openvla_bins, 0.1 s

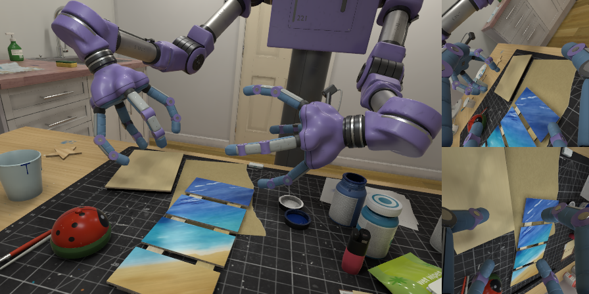R -162 -12 605, 46 85 24, 52 -4 -85, 118, tips 0 -69 179, 69 0 179, 0 69 179, -69 0 179. L 82 -19 588, -82 5 57, 54 -24 81, 191, tips 0 106 179, 105 0 179, 0 -105 179, -105 0 179. Camera 1124, 7 -92 -37

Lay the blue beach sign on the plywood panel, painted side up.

144 135 127 129 134 129 154 128 128 128 128 128 128 128 128 128 128 128 128 128 128 128 128 128 128 250 128 128 128 128 128 128 128 128 128 128 128 128
